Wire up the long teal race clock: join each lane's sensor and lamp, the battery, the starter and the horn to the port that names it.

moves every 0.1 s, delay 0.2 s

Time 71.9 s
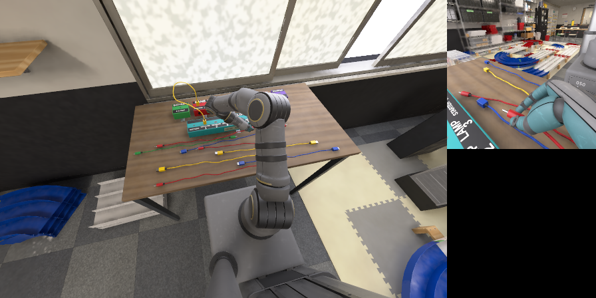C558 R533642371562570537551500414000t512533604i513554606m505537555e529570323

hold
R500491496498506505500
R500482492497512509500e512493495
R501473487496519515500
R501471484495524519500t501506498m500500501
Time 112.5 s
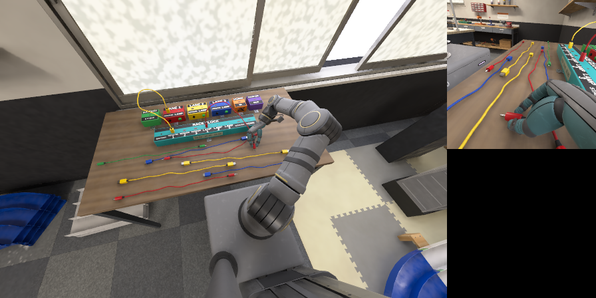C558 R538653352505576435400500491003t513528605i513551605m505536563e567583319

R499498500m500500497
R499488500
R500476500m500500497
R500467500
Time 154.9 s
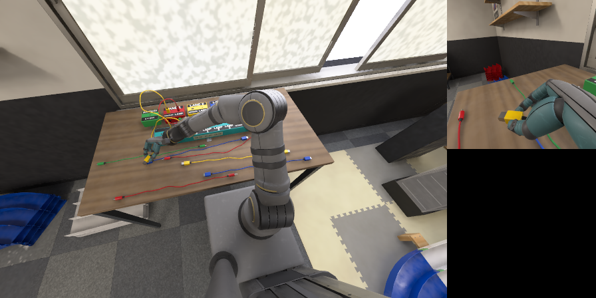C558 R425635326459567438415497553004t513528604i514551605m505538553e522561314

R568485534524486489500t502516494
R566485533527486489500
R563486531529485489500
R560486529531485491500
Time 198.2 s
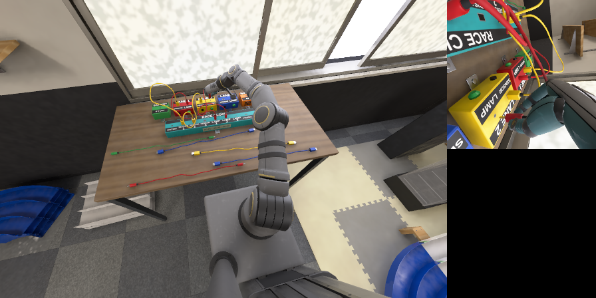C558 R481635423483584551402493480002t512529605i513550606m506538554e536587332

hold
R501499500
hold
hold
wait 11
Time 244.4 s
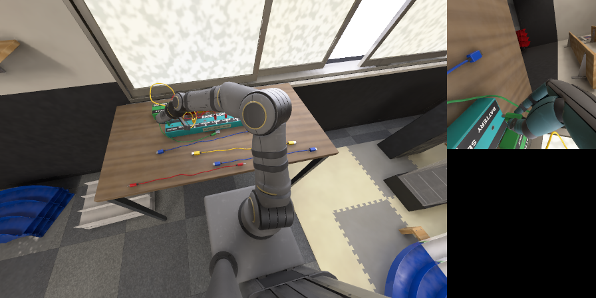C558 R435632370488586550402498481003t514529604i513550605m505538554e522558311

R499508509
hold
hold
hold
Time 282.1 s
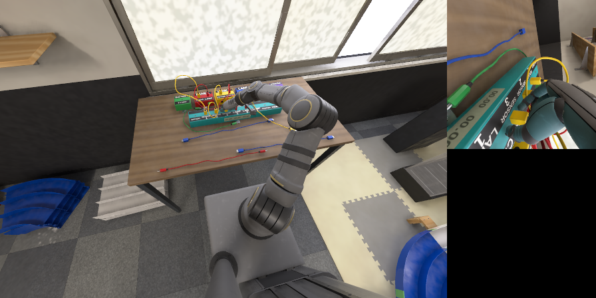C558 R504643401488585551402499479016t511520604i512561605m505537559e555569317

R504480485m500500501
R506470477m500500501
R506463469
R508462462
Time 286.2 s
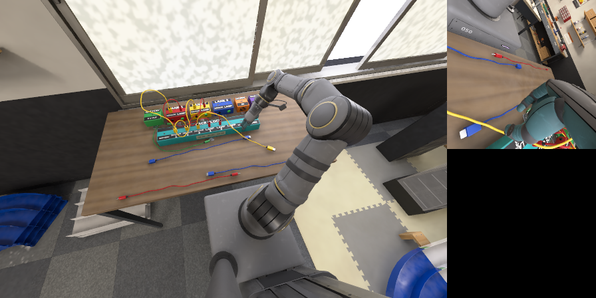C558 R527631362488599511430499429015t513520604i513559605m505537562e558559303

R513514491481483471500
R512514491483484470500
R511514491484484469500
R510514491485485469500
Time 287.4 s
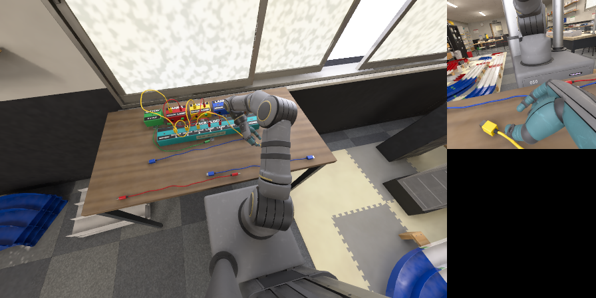C558 R541645351580556480476500403015t513520604i513559605m505537562e537577327

hold
R500500500
R501501500t500502500i500497500
R507504499500503502500t500504499i501495499
R516507499501507503500t500502500i500498500
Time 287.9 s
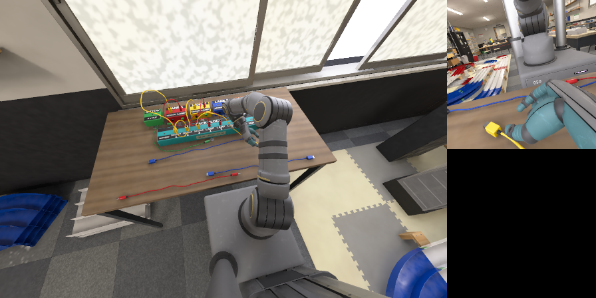C558 R542645351582553481477500403015t513520604i513559605m505537562e534577328

R525512498502511505500t500505499i501495499
R529515498502513506500t500499500i500501500
R527516497502512506500
R523516497502509505500
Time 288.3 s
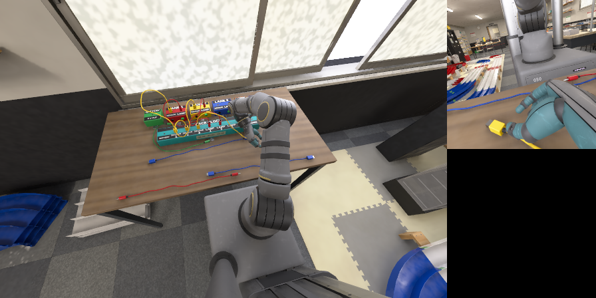C558 R547648350579557475469500405009t513524604i513554605m505537562e537578328

R516513497
R511510498501503502500
R505506499
hold
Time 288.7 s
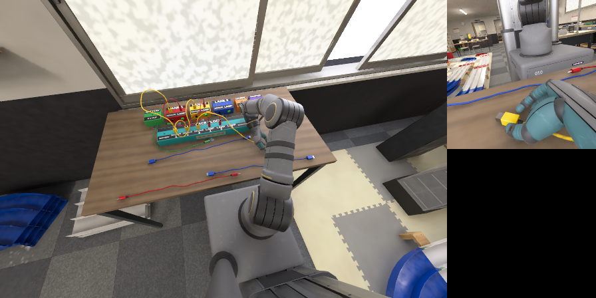C558 R554654349573561468460500408012t513522604i513557605m505537562e543580328

hold
Rt499501500i499499500
Rt499504500i499497500
hold
Ri500496500
R501501500t499503500i500495500
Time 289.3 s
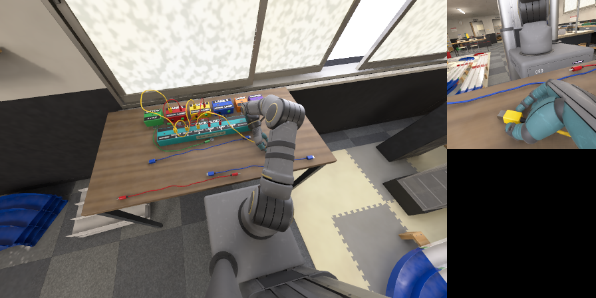C558 R555654348572562468459500409011t514523604i513556605m505537562e544580328

Rt499503500i500495500
Rt499503500i500494500
Rt499500500i500498499
Rt500506498i501492497m500500499
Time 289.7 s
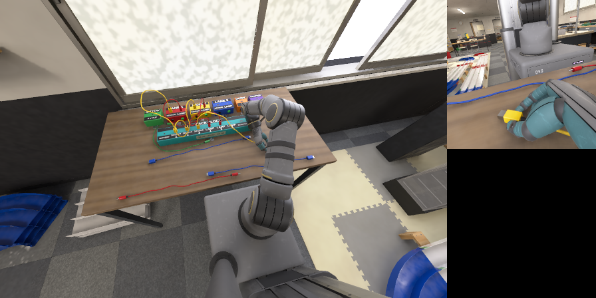C558 R555654348572562468459500409006t513526604i513553606m505537562e544580328

Rt501512496i502487495m500500497
R500499500t501516494i503484494
R500488500i502485495m500500497
R500476500t500512496i501488496m500500497
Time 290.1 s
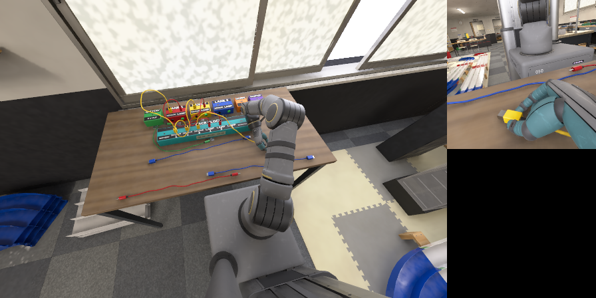C558 R555654348572562468459500409004t514527604i513551605m505537561e544580328

R500467500t500507498i500492497
R500466500t500505499i501493498m500500497
R500475500
Rm500500498
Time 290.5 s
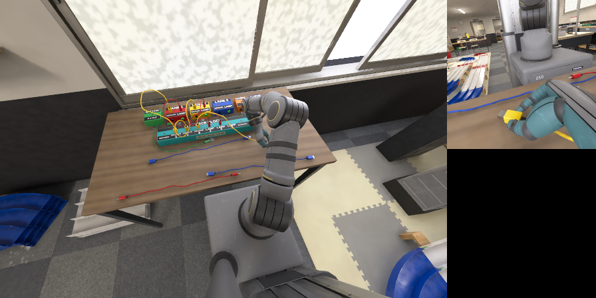C558 R555647348572562468459500409004t513527604i513551605m505537557e544577326

Ri501494498m500500498
hold
hold
hold
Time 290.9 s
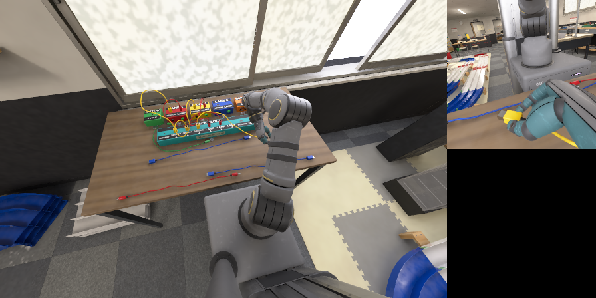C558 R555642348572562468459500409005t513527604i513551605m505537555e543573324

hold
R496496503503504505500
R491492506506508511500
R485487510510513518500
R481484512513516522500
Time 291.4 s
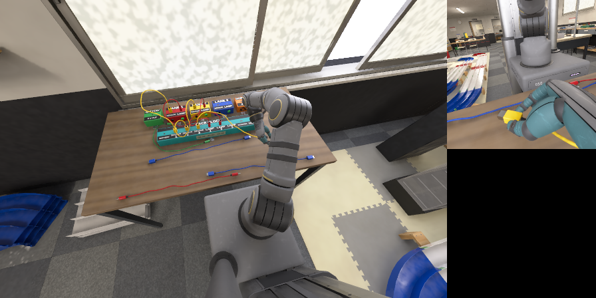C558 R554642349570564467457501410005t513527604i513551605m505537554e544573324

R479482514516518524500t501508498i501493498m500501499
R478482514517518524500t501510497i501492498
R478482513519518523500t501511496i501490497
R478483512520518522500t501512496i502488496
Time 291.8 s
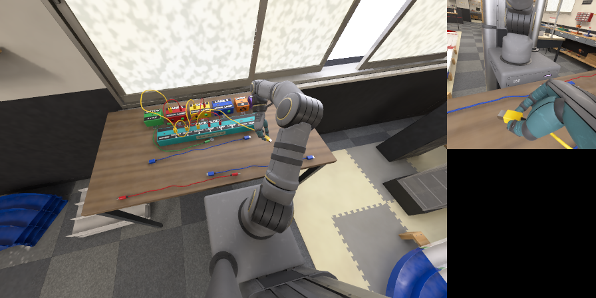C558 R547637353545583468441501419005t513527604i513551605m505538554e547569320

R478483512521519521500t501513496i502486495
R477484512522519520500t502514495i503485494
R477484511524519519500t501514495
R476484510525519517500
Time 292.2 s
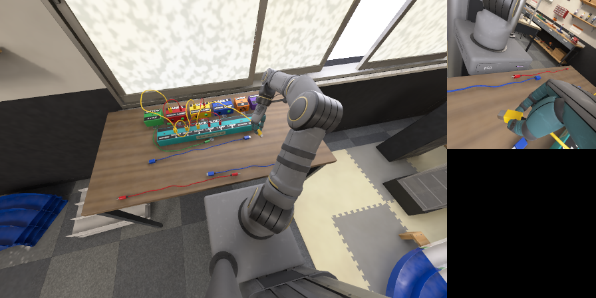C558 R538632358517597483425502434004t513528604i513551605m505538553e551563312

R476484510526518516500
R476485511526518515500
R475487511527518513500
R475489512526518511500
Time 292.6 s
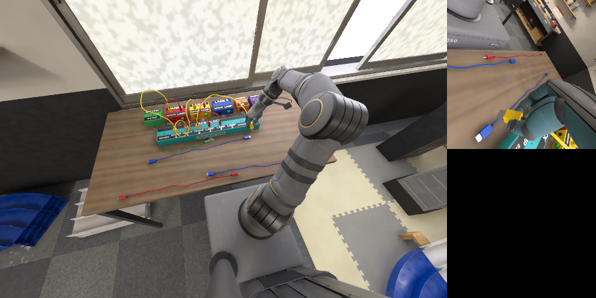C558 R529627362496599511412502452004t513528604i514551605m505538553e551554300

R475492515525517509500
R476496521522514507500
R476500529518511505500
R476504536513507503500
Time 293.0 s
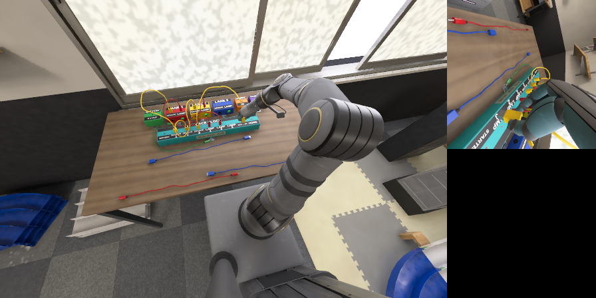C558 R520623368489590542404502471004t513528604i514551605m505538553e544548288

R476507542508504502500
R476510547
R476511550502501501500t502515495i501486495
R476512552502501500500
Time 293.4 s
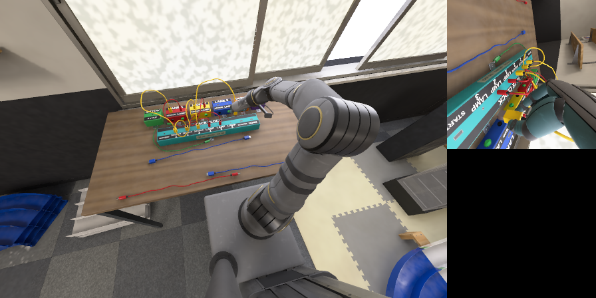C558 R513623380490583555402502480004t513528604i514551605m505538553e544548290

R476512552
R476513550502500500500
R476513547
R476514541502500500500
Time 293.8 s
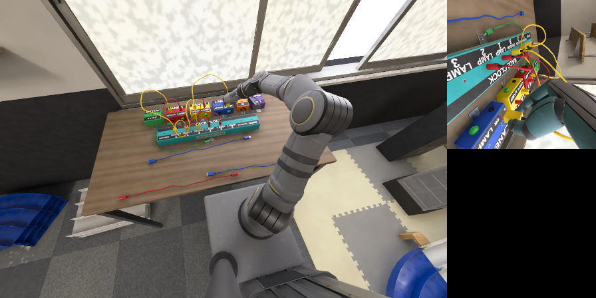C558 R505627398491582556402502481004t513528604i513551605m505538553e548557306

R477514532502500500500
R478515523503500500500
R481514513
R484512507
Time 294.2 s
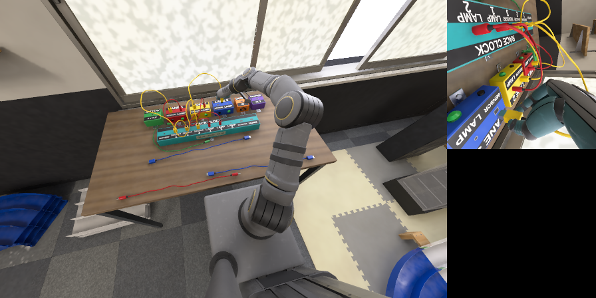C558 R497631411490581558402502480004t514528604i513551605m505538553e545567318

R490507502t501510497i501490497m500500499
Rt501505498i501494498
R499501500501500501500
Rm500500501
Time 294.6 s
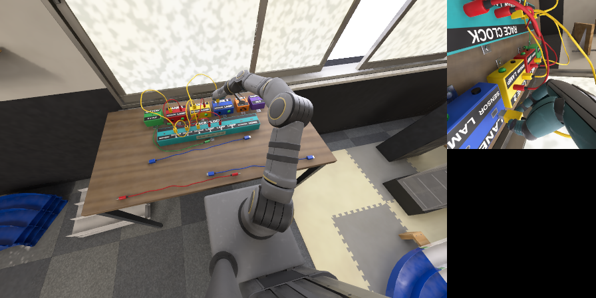C558 R492635414490580559402502480005t514528604i513552605m505538553e543571322

hold
hold
hold
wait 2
R501502500502498500500
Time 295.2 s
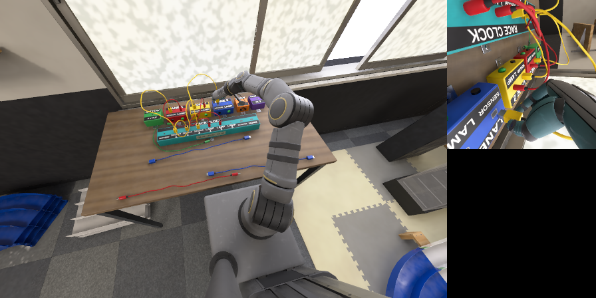C558 R492635414489580560402502480005t514527604i513551605m505538553e543571322

R502504499504496500500t500506499i501495499
R502505499504496500500t500505499m500499501
R501503500
R500503500
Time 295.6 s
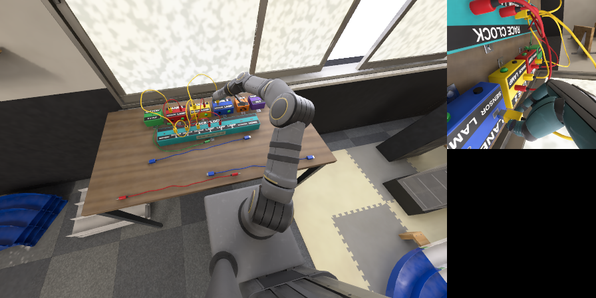C558 R492636414488578561403502478005t514527604i513552605m505538553e544571322

R500504500m500500501
R500505500
R501505500i500495499
hold
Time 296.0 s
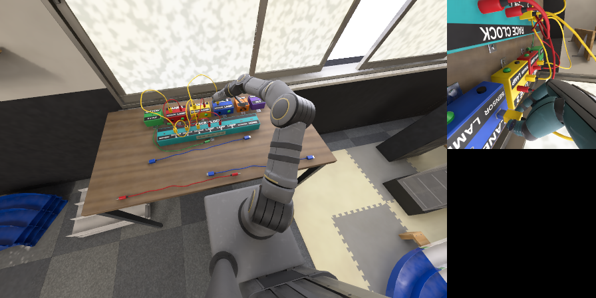C558 R492637414487577562403503477005t514527604i513552605m505537554e545572323

hold
R500501500t501506499i501493498
Rt501507498i501492497
Rt501508498i501491497m500501499
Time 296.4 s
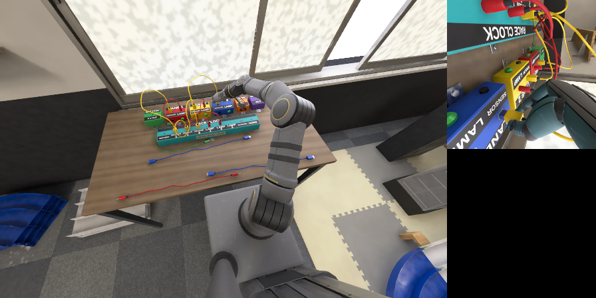C558 R492638414487577562403502477005t513527604i513552606m505537555e545573323

R500501500499500500500t501510497i501490497
R500500501495500499500t502511496i502489496
R500500501490500498500m500500499
R500500502487500497500
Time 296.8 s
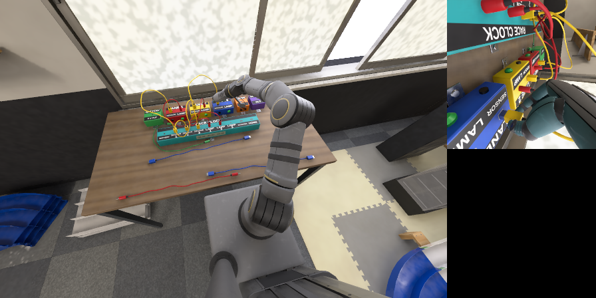C558 R492638414487577562403502477005t513528604i513551605m505538554e545573323

R500500502486500496500t501509497i501491497
R500500501490501497500t501510497i501490497
Ri502489497
Rt502511497
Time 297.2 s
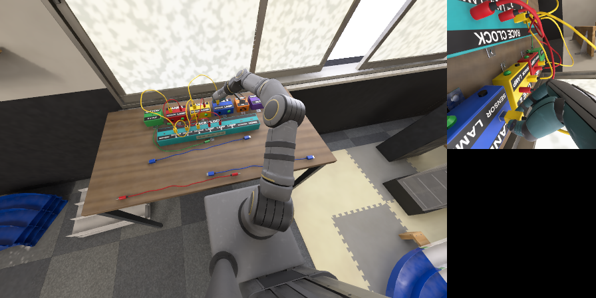C558 R492638414490586550403502476005t513528604i513551605m505538553e541575326

hold
hold
Rt502514495i502485494
R501501501499500503500t504524489i505475488m500500501
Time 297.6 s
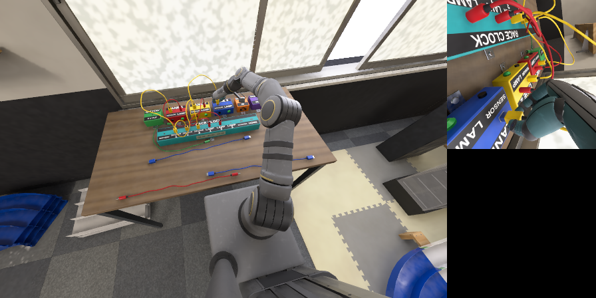C558 R492638414491587548403502477004t513528604i513552605m505538553e539576326

R502501502499500505500t505532483i507468481
R503503502t505532482i507468481
R502505501t505532482m500500499
R501507500i507467481
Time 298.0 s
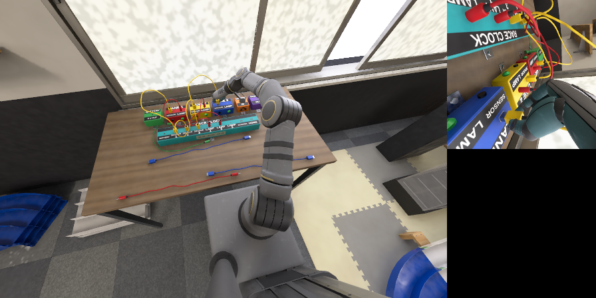C558 R492638414488587547403499477003t513529603i513551605m505538554e540577327

R501508500
R502508501
R502509501
R502511501
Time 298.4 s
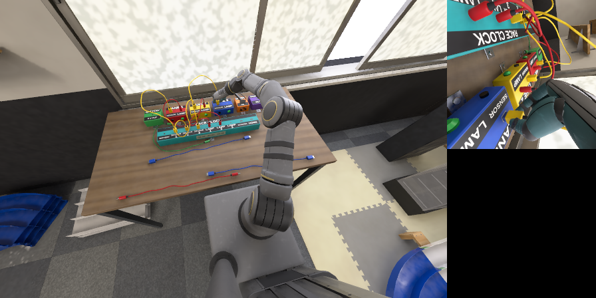C558 R492640414487587548403498477002t512530603i513552605m506538553e541577327

R502513501
R502514501t507530484
R502515502t506530484i508465480
R502515502
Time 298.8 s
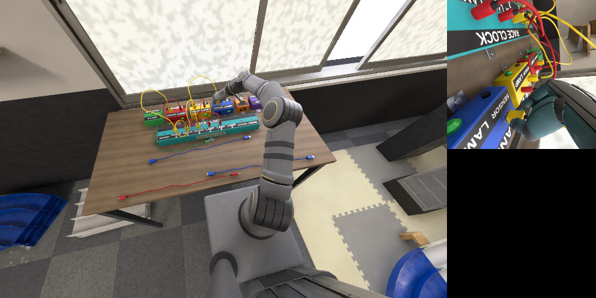C558 R492640415486587548403498477002t511531603i513552605m506538553e541578328

R502515502
R502515502
hold
hold
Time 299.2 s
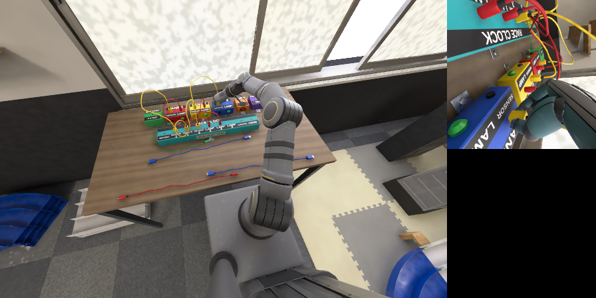C558 R493642415486587548403497477002t510531603i513552606m506538553e541579328

hold
hold
hold
R500505501t506523489i506472486
R500500501t502508497i502490497
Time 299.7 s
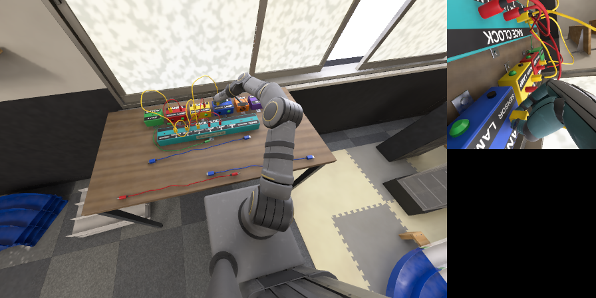C558 R493643415486587548403497477002t509531603i513552606m506538553e541579329

R500499500t500499500i500501500
Rt500499500i500501500
Rt500499500i500501500
Rt500499500i500502500
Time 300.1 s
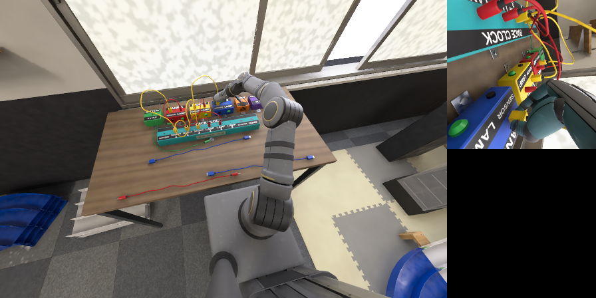C558 R493642414487587547403498477005t509529603i513554606m506538553e541578327

R500500501t501494500i500505499m500500501
Rt502492501m500500502
Rt503493501i500503500m500498506
R501499499m500499507
R504493495t501499501i500499500m500499506
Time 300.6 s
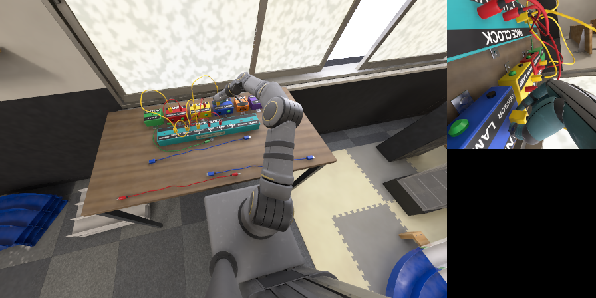C558 R493642414487587547403498477012t510524603i513558605m506538553e541578327

R508485490i500499500m500501504
R514477481m500500502
R519473472
R524473462m500500501
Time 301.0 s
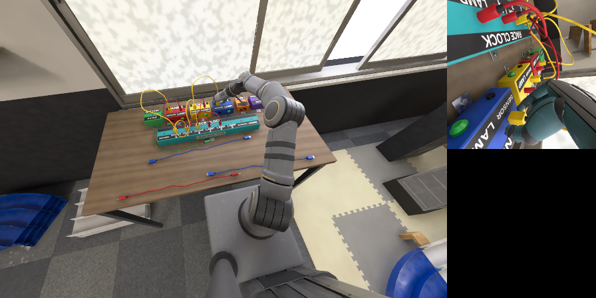C558 R494641412487587547403498477015t512520604i513559605m506536561e542576326

R527475454
R529478447
R530480442
R531482440
